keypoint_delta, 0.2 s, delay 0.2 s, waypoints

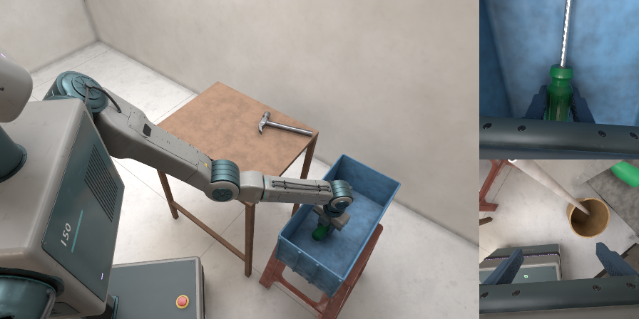R 93 920 88, 0 100 0, 10 0 -99, 110. L 296 1007 530, 0 100 0, 69 0 -72, 33. Camera 1486, -1 77 64, 100 1 0

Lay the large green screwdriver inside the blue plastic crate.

R500500500501500500501500500 L500499500512501488488501512
